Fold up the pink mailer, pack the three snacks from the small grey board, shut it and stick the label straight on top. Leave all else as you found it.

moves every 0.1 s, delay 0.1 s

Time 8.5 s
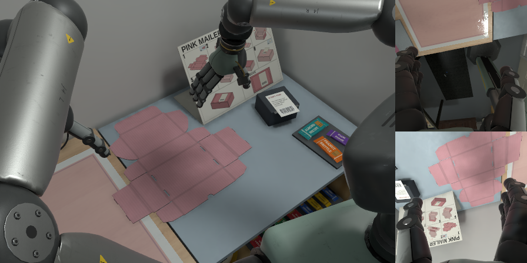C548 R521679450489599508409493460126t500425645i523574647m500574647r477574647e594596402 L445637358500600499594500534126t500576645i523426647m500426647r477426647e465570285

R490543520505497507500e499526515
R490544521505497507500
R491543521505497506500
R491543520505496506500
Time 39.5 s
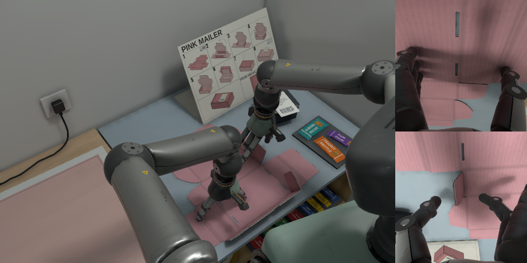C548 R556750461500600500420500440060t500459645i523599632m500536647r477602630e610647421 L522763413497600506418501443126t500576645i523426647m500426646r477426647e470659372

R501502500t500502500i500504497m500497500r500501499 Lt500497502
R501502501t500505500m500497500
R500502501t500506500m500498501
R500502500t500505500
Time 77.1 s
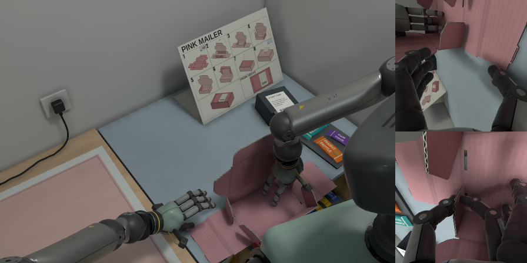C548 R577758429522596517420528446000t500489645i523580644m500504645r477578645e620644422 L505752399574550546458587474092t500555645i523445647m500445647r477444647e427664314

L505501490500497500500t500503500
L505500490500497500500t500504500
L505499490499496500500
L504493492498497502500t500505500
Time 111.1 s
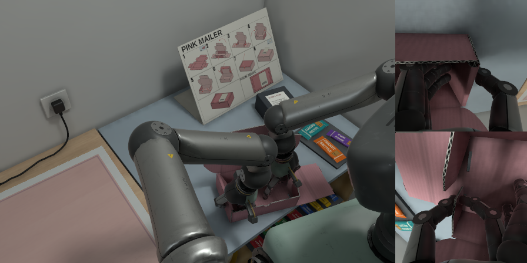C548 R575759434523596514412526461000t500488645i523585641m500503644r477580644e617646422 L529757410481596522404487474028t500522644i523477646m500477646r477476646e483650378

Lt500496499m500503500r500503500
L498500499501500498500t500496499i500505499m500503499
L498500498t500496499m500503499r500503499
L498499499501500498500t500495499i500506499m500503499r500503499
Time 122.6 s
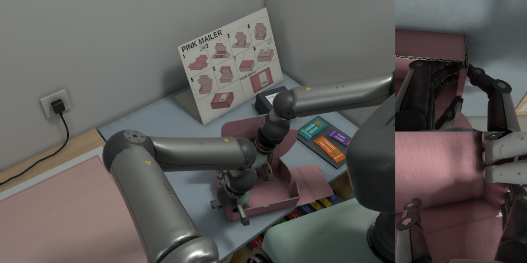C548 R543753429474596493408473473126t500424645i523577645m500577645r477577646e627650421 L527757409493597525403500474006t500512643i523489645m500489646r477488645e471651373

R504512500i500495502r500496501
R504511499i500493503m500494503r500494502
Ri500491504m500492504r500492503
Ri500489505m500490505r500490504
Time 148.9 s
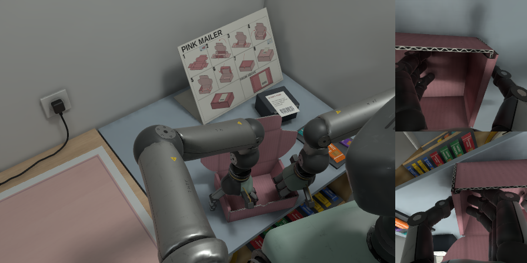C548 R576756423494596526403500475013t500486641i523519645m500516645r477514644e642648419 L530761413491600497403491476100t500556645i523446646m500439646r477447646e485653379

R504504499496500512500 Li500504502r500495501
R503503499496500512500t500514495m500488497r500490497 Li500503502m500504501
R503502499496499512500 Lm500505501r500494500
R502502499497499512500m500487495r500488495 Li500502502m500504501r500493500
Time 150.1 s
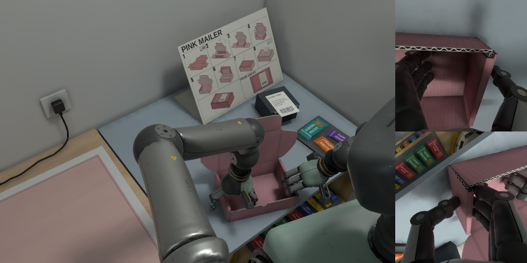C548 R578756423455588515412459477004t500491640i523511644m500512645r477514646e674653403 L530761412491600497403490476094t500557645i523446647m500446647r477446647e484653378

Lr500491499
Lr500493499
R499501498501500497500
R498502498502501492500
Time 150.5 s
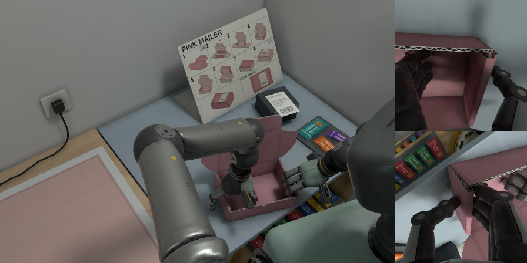C548 R578756423456588515411460477004t500491641i523511645m500513645r477514646e675653403 L530761413491600497403490476093t500557645i523446647m500446647r477442647e485653378

R497503498503501489500 Li500499500m500500501r500497499
R497504498503500488500 Lm500499500r500502500
R497505498503500487500 Li500498500r500506500
R497506498503501486500 Li500498501r500506501
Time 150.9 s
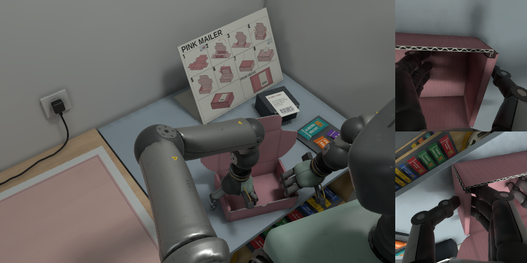C548 R578756423471594520406476475004t500491641i523512644m500512645r477513645e666651409 L530761413491600497403490476093t500556645i523446646m500446646r477439646e485653379

R497507498503501486500 Li500497501m500499501r500506501
R498508498503500487500 Lm500498501r500505501
R498509498503500487500t500515492i500493497m500493497r500492497 Lr500505501
R498511498503501487500e452501512 Li500497501r500505501
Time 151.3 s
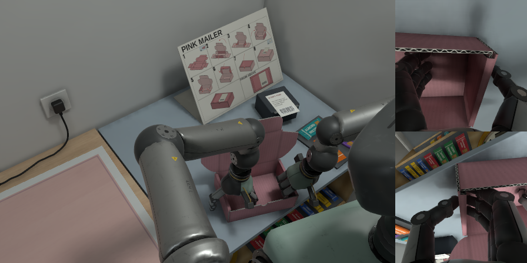C548 R577756423490596525403496474004t500490641i523512644m500511644r477511644e651650417 L530761412491600497403490476094t500557645i523446646m500445646r477442646e485653379

R498511498502501490500e462503508 Li500497501r500505501
Re482506503
Li500496501m500498501
Lm500498500
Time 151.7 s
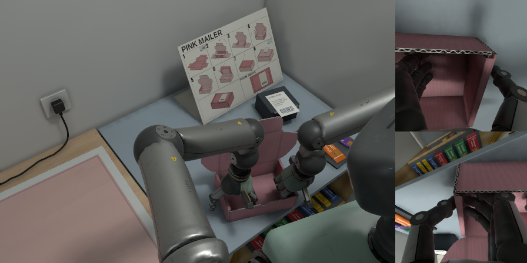C548 R577757423500596528403507475004t500489641i523511643m500511643r477510644e638649420 L530761412491600497403490476094t500557645i523445647m500445647r477444647e485653379

Lr500505500
Lr500504500
Li500496500
R500508499 L497504497500500504500m500498500
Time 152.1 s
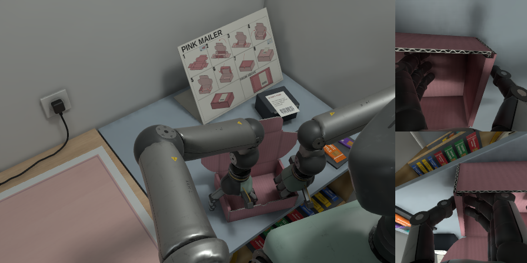C548 R577757423500596528403507475004t500489641i523511643m500511643r477510644e637649420 L530761412491600497403490476095t500557645i523445647m500445647r477447647e485653379

R500506499 L494494496500500503500r500500501
R500505499 L492482497500500501500r500498500
R500503498 L492471498501501498500i500502500m500501500r500497500
R500501498e499503499 L493462498502501495500i500503500e475473492
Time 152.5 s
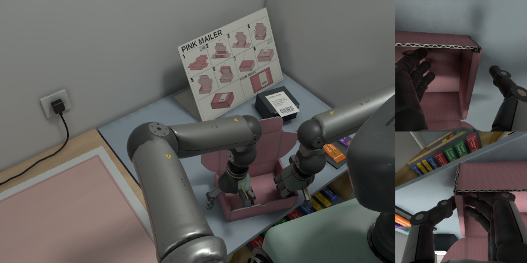C548 R577756423500596527403507475004t500489641i523512644m500511644r477510644e638649420 L527756412491600497403491476096t500557645i523441647m500443647r477447647e482651378

R500500499e498499500 L493455499502500492500t500499500i500500499r500500499e474462489
R499499500500499500500 L492463498502499493500t500498500i500502500m500504500r500502500e476468488
R497500502500497500500t500517492i500491498m500492498r500492498 L491479496t500499501i500501500m500501500r500501500e484485491
R494500505500495500500t500514494i500492498m500493498r500494498 L491489495500499499500t500491501i500506501m500505501r500504501
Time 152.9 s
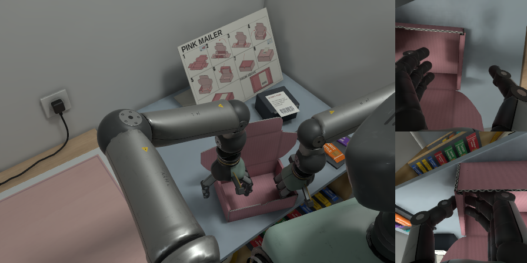C548 R577756423500596527404507474005t500489641i523512644m500512644r477511644e637648420 L524740411500600501403500475093t500556645i523443646m500445646r477447647e471638373

R492500510500493500500t500511496i500494499m500495499r500495499 L492491496500499499500t500499500i500502500m500502500r500502500
R490500513500492499500t500514494i500492497m500493498r500494498 L492491498500499499500t500498500i500505500m500505500r500504500
R489500513500491499500t500516492i500491497m500492497r500493497 L491491497500499499500t500499500i500504500m500504500r500504500
R488501513501491500500t500518490i500490496m500491496r500492496 L491491496500499499500i500505500m500505500r500504500
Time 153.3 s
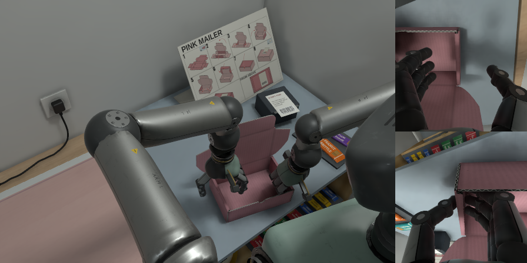C548 R573756428498596527407508464005t500489642i523513645m500512645r477511645e637647420 L521736411502600501403502474086t500553645i523448647m500449647r477450647e466635370

R489500512501491500500 L491492496500499499500t500497500i500505500m500505500r500504500
R491500509500493500500i500489496m500490497r500491497 L491492496500499499500t500497500i500505500m500505500r500504500
R494500506500495500500t500513494i500492497m500493498r500494498 L492491496t500496500i500505500m500505500r500505500
R497502503t500514494r500493498 L492490496500499499500t500494500i500505500m500505500r500505500
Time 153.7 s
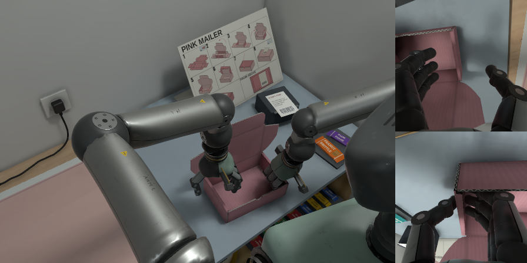C548 R569756433495596526412508454004t500489642i523512645m500512645r477511645e636647421 L517732409503600501404503473078t500550645i523454647m500454647r477455647e461633367

R499505500t500512495i500493498m500494498r500494498 L492491496t500496500i500505500m500505500r500505500
R500507499t500514494i500492498m500493498r500493498 L491491496500499499500t500494500i500505500m500505500r500505500
R500509499t500517492i500491497m500491497r500492497 L490490497501499499500t500492500i500505500m500505500r500505500
R500511499t500519490i500490496m500490496r500491497 L489489497t500491500i500505500m500505500r500505500
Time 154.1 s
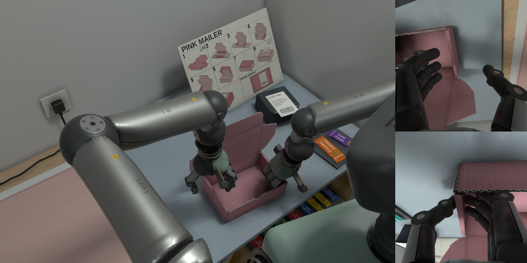C548 R568756434494596527412508452004t500489642i523512645m500511645r477511645e636647421 L513728408505600501404505471067t500545645i523459647m500460647r477460647e457631364

R501514499m500491497 L490488498500500499500t500496500i500505500m500505500r500505500
R501514499 L490488499500501498500t500495500i500505500m500505500r500505500
L491488500t500495500i500505500m500505500r500505500e495486492
L492488501500502499500i500505500m500505500r500505500e498485494
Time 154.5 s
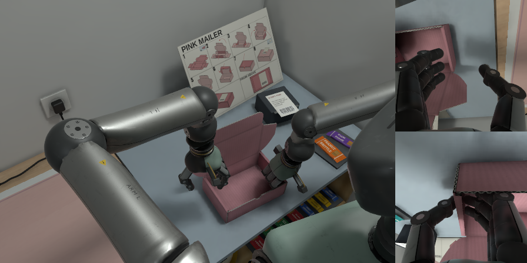C548 R568757434494596527412508452004t500489642i523511644m500511644r477510644e636648421 L509723407507600502404507472055t500538645i523465647m500466647r477466647e453629360

L494487502500503499500t500495500i500504500e497490494
L495487503500504499500t500494499m500503499r500503499e497493495
L495487504500505499500t500499500i500501500m500501500r500501500
L495484506500506498500t500499500i500501500
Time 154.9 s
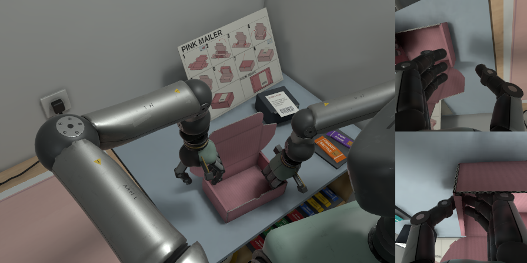C548 R568757434494596527412508452004t500489642i523511644m500511644r477510644e636648421 L506717408508600502403508477045t500532645i523469647m500470646r477470646e451623357

L495480507500508498500t500499500
L496484506500507499500t500499500
hold
L500500501
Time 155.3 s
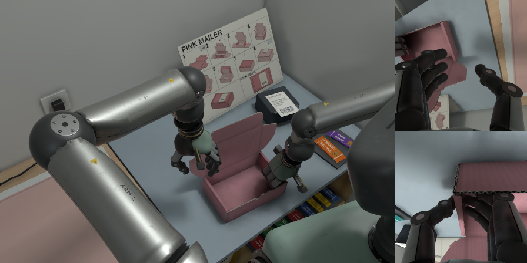C548 R568757434494596527412508452004t500489642i523511644m500511644r477510644e636648421 L505711410511599501402511486045t500532645i523470647m500470647r477470647e451620355

L500500501
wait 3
L500501502
hold
hold
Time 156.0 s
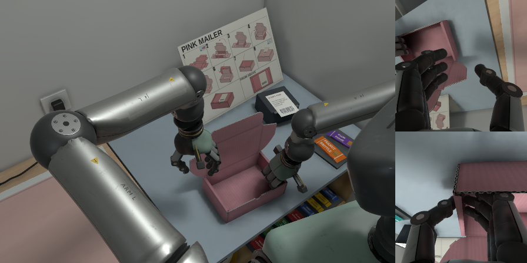C548 R568757434494596527412508452004t500489642i523511644m500511644r477510644e636648421 L504711410510599501402510486044t500532645i523470647m500470647r477470647e451620356

L500500502501502500500
R501514499 L501499507503510502500
R501515499 L502498513506518504500
L503498517507523504500
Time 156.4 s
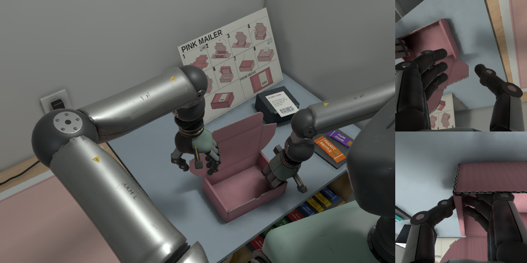C548 R568757434494596527412508452004t500489642i523511644m500510644r477510644e636648421 L505711412509600504400509497044t500532645i523470647m500470647r477470647e452619356

L502498517507524504500e508492504
L501499518508524504500e507492503
L500500517508523504500
L500504516507520504500
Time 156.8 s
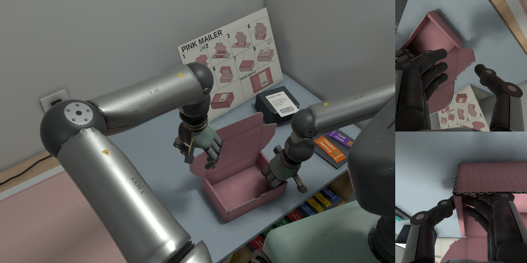C548 R568757434494596527412508452004t500489642i523511644m500510644r477510644e636648421 L506710420506599512406502533044t500532645i523470647m500470647r477470647e455616358

L501510515506516503500
L503519511
L503526507502499500500
L504528504501493499500
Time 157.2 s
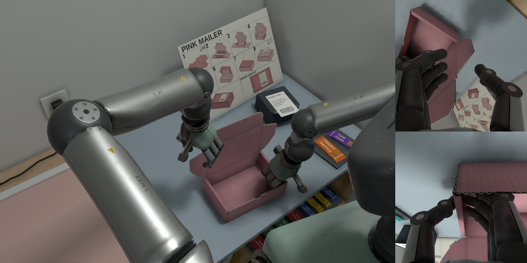C548 R568757434494596527412508452004t500489642i523511644m500510644r477510644e636648421 L506716425505598518413496549044t500532645i523470647m500470647r477470647e457618360

L505524502500488497500
L506515501499478495500e503513506
L507505500498468494500e502509504
L508500497498466493500e500508502
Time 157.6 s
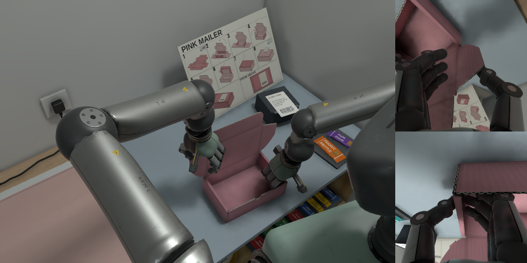C548 R568757434494596527412508452004t500489642i523511644m500510644r477510644e636648421 L509724426506598519403501525044t500532645i523470647m500470647r477470647e458625363

L509499494499468494500
L513500493500470495500
L518503493502473496500
L523507495505483499500
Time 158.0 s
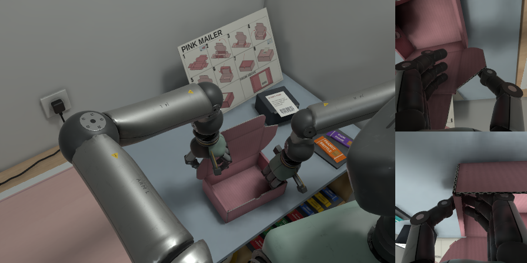C548 R568757434494596527412508452004t500489642i523511644m500510644r477510644e636648421 L513724423504598520403509478046t500533645i523470647m500470647r477471647e458629364

L527510498507494502500
L528511506506504504500t500496500
L525511513504510505500t500495499e525502516
L519510518503513505500e522500513
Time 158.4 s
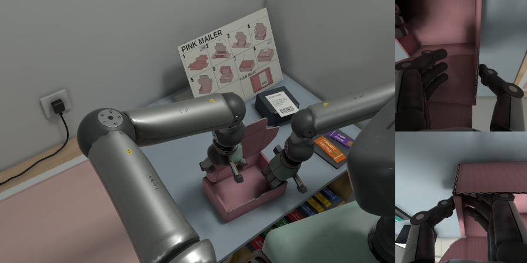C548 R568757434494596527412508452004t500489642i523511644m500510644r477510644e636648421 L524728424499596529404507473047t500535645i523470647m500470647r477471647e464632369

L513508521501514504500t500494499
L506507522499513503500
L500505521498510502500t500495499
L497504521499508501500
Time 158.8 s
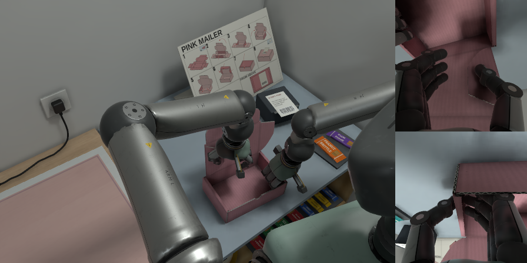C548 R568757434494596527412508452004t500489642i523511644m500510644r477510644e636648421 L528731432499596529400502491044t500531645i523470647m500470647r477471647e473632374

L497503517499507501500
L499499498500499500500t500499500
L501495478502491498500
L496492469503486497500t500501501
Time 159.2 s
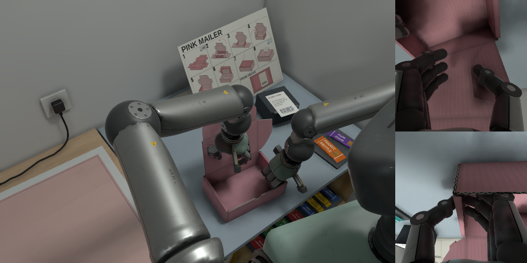C548 R568757434493596527412507452004t500489642i523511644m500510644r477510644e636648421 L528731434500596528400502494040t500528644i523470647m500470647r477471647e475633375

L489490471502484496500t500502501e477495487
L480488477498485494500t500503501e475492484
L476484483495487493500
L483476489496492496500
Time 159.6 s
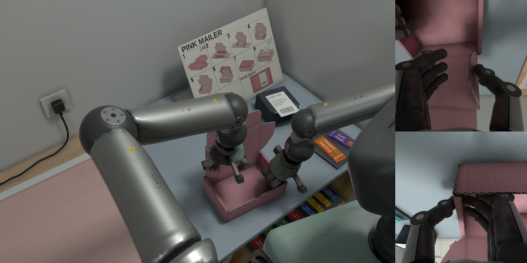C548 R568757434494596527412508452004t500489642i523511644m500510644r477510644e636648421 L522726423500596529405509471042t500530645i523470647m500470647r477471647e465631369

L495468492
L501465492t500501500
L501467494
L501479497
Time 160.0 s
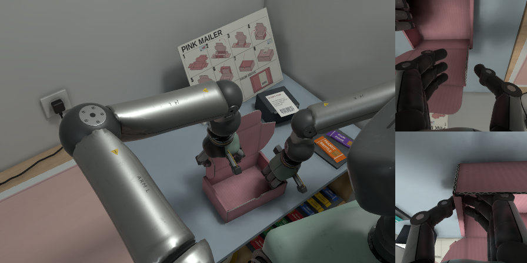C548 R568757434494596527412508452004t500489642i523511644m500510644r477510644e636648421 L519712419501596527406510467044t500531645i523470647m500470647r477471647e459624364

L500494499
hold
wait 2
L500500500
R501513499499500500500 L493504490500499497500t500501500r500499500
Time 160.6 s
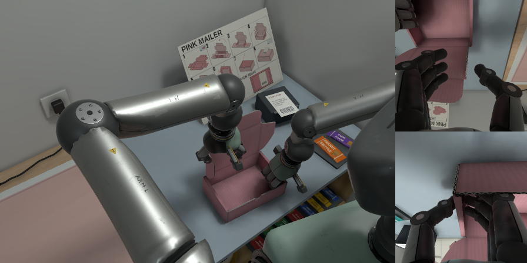C548 R568757434494596527412508452004t500489642i523511644m500510644r477510644e636648421 L519709418501596526406510467044t500531645i523470647m500470647r477471647e459621363

R501511499498500501500 L480512472499497492500e463511471
R501509499498500501500t500517492i500492498m500493498r500493498 L472520462499496487500i500499500m500499500r500499500e449521455
R500507499498500502500t500516493i500493499 L472527462500497484500e448531446
R500506499498500502500t500508497i500496499m500496499r500497499 L479538469501498481500t500501500r500499500e455542443
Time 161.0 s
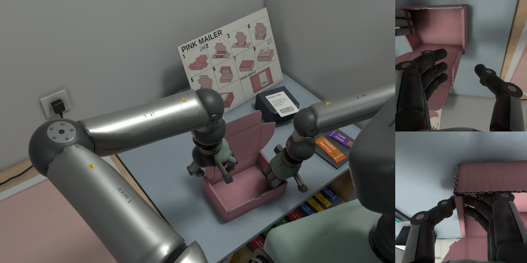C548 R568757434492596526412505452004t500489642i523511644m500511644r477510644e637648420 L513714408510596526409520463045t500532645i523470647m500470647r477470647e446626352

R500504500498500502500t500501500i500500499m500499500r500499500e504500500 L489549479502499477500m500499500e461552442
R500502500498500502500t500500499m500500499r500500499 L495556486503501474500t500502500i500499500m500499500r500498500e474551447
R500500500499500503500t500500499i500501500m500501500r500501500 L496559489504501472500t500501500
R501491499i500499500m500500499r500499500 L496547491504500478500
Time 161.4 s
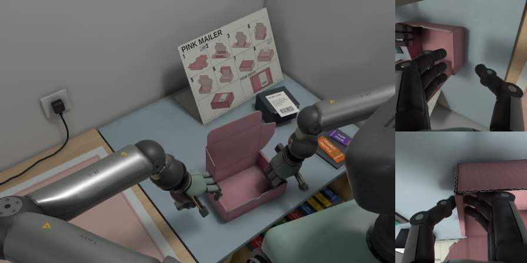C548 R568757434489597523412501452006t500487642i523512644m500511645r477511645e640648420 L508734398541587528421549463046t500533645i523469647m500469647r477469647e429646328

R501477499t500501500i500501500m500501500r500500501 L498522495
R502467499t500497500i500504500m500504500r500503500
R503465499t500492501i500508501m500509501r500509500
R508472503497506499500t500493502i500505501m500505501r500507500e503483499
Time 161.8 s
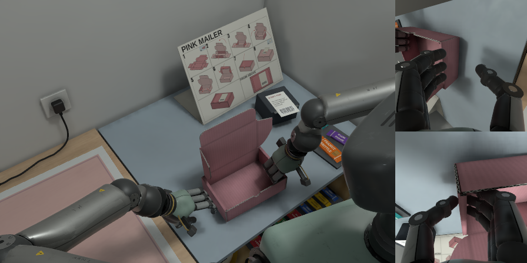C548 R568748434487596523412499452009t500486642i523513644m500513644r477513645e644643419 L507746396557577530432564464047t500533645i523468647m500469647r477468647e427655319

R517482510492515498500t500491502i500507501m500507501r500508501e505486498
R526491516489523497500t500494502i500505502m500504501
R532496520488528496500t500492501i500508501m500507501r500507501
R533498523488529497500t500495501i500505501m500504501r500504501
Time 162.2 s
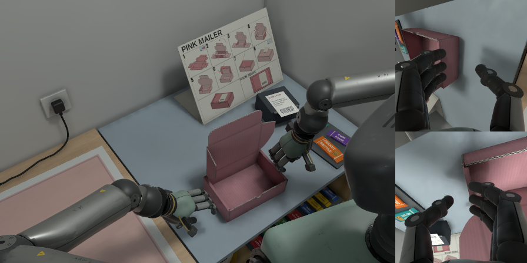C548 R575740438493599515404498471026t500478644i523521645m500521646r477522646e647638418 L507746396557577530432564464047t500533645i523468647m500469647r477468647e427656319

R532500527490528498500t500493501i500507501m500507501r500506501
R530501531493527499500t500496500i500503500m500503500r500503500
R526502535496526500500t500494500i500505500m500505500r500505500
R524503538498526500500t500497500i500502500m500502500r500502500e495504502
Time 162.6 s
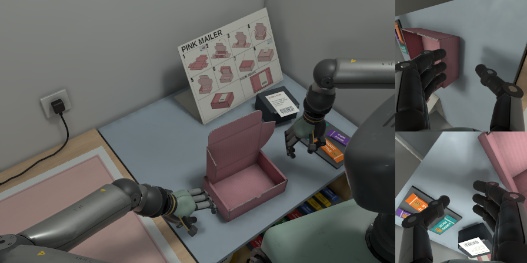C548 R589739449499600502401499513038t500471645i523528647m500527647r477527647e650639417 L507746396556577530432564464047t500533645i523468647m500469647r477468647e427655319

R523504541500526500500t500495500i500505500m500505500r500505500e492503504
R523505542501525500500t500497500i500503500m500503500r500503500
R523505542501525501500t500494500i500506500m500506500r500506500
R523505542501525501500t500497500i500503500m500503500r500502500
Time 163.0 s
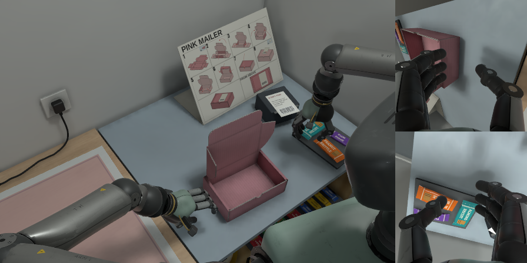C548 R599741468500600500413500550047t500467645i523532647m500531647r477532647e647641418 L507746396556577530432564464047t500533645i523468647m500469647r477468647e427655320

R523504542501525500500t500495500i500505500m500505500r500505500
R518503532501520500500t500493500i500507500m500507500r500507500
R508500515501510500500t500492500i500507500m500507500r500508500
R502499502
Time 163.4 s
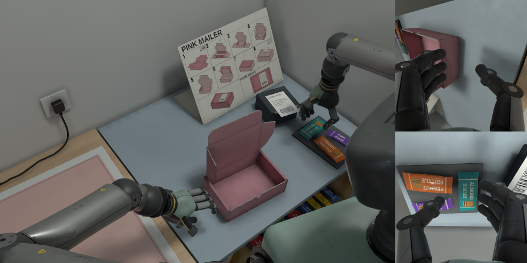C548 R609743485499600501436499577057t500462645i523537647m500537647r477537647e638645420 L507746396556577530432564464047t500533645i523468647m500469647r477468647e427655320

Rt500497500m500503500
Rr500501500
hold
hold
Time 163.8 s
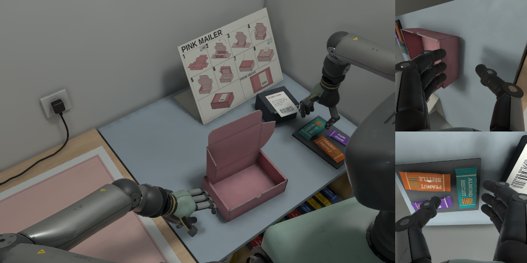C548 R609743486499600501438498578067t500457645i523542647m500542647r477542647e637646420 L507746396556577530432564464047t500533645i523468647m500469647r477468647e427655320

R501499498 L500499498
hold
hold
hold
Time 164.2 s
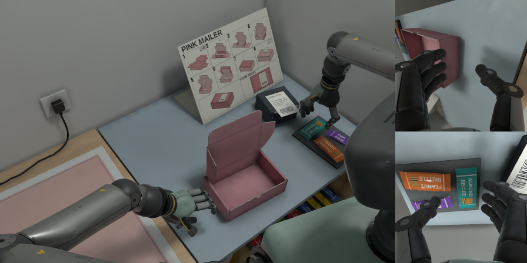C548 R609743486499600501438498578067t500457645i523542647m500542647r477542647e638646420 L507746396556577530432564464047t500533645i523468647m500469647r477468647e427655319

hold
R505508507t500501500
R510517514500500501500t500504500i500498500m500498500r500498500
R511522516t500501500m500499500r500499500
R510523515t500504500i500495500m500495500r500495500e453530499
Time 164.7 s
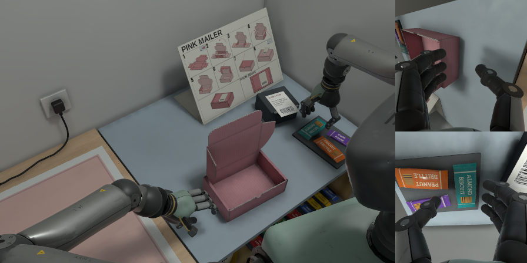C548 R611747489499600501438498578066t500458645i523542647m500542647r477542647e632649421 L507746396556577530432564464047t500533645i523468647m500469647r477468647e427655319

R506522510t500502500i500499500m500499500r500499500e455532496
R502519505t500506500i500498500m500498500r500498500
R501517501t500502500i500498500m500498500r500498500
R501516498t500502500
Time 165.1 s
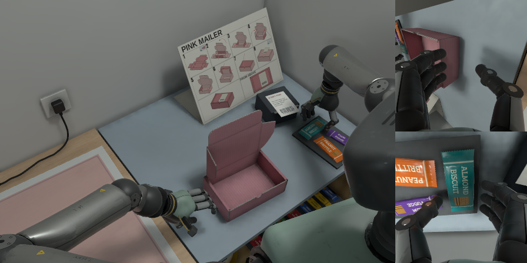C548 R614757495498600501437498578060t500461645i523539647m500539647r477539647e616661420 L507746396556577530432564464047t500533645i523468647m500469647r477468647e427655319

R501509497t500505500i500496500m500496500r500496500
R501503498t500501500i500499500m500499500r500499500
Rt500499500m500499500r500499500
Rt500502500i500498500m500498500r500498500
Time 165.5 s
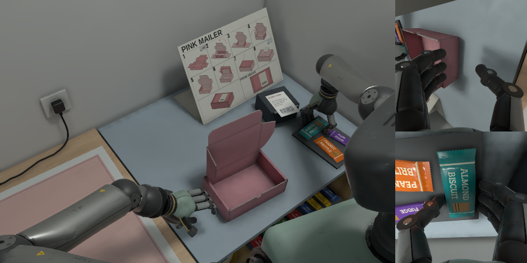C548 R614761495499600501437498578055t500463645i523536647m500536647r477536647e614665419 L507745396556577530432564464047t500533645i523468647m500469647r477468647e427655319

Rt500505500i500495500m500495500r500495500
Rt500509500i500491500m500492500r500492500
Rt500504500i500498500m500499500r500499500
Rt500505500i500499500m500499500r500499500
